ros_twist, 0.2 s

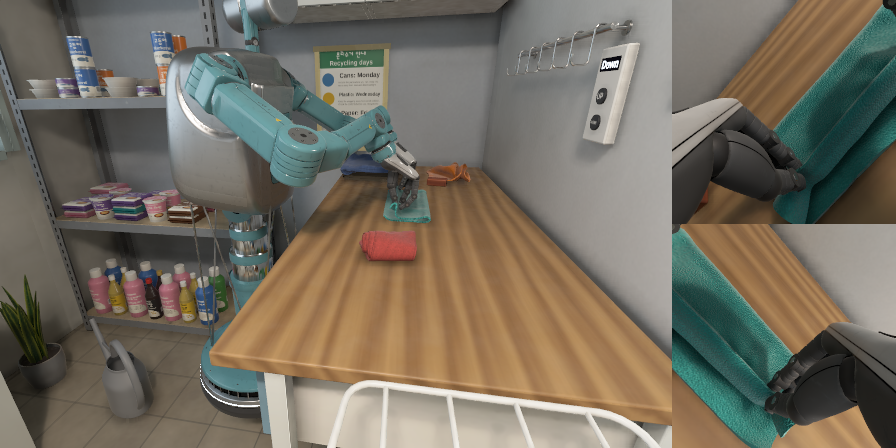R 496 -101 880, -9 -1 -100, 99 12 -9, 0, tips 14 37 125, 22 50 126, 4 51 125. L 497 95 880, -9 1 -100, -98 15 9, 0, tips 15 -35 125, 21 -50 125, 5 -48 125. Base. Camera 485 -1011 1163, -17 92 -36, 98 17 -2

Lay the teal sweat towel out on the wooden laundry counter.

right_twist: {linear: {x: -0.001, y: 0.000, z: -0.007}, angular: {x: 0.00, y: 0.04, z: 0.00}}
right_gripper: {position: 0.000}
right_thumb: {thumb_x: 0.000, thumb_y: 0.000, thumb_z: 0.000}
right_index: {index_x: 0.000, index_y: 0.000, index_z: 0.000}
right_middle: {middle_x: 0.000, middle_y: 0.000, middle_z: 0.000}
left_twist: {linear: {x: -0.002, y: -0.001, z: -0.008}, angular: {x: 0.00, y: 0.03, z: 0.01}}
left_gripper: {position: 0.000}
left_thumb: {thumb_x: 0.000, thumb_y: 0.000, thumb_z: 0.000}
left_index: {index_x: 0.000, index_y: 0.000, index_z: 0.000}
left_middle: {middle_x: 0.000, middle_y: 0.000, middle_z: 0.000}
cmd_vel: {linear: {x: 0.000, y: 0.000}, angular: {z: 0.00}}
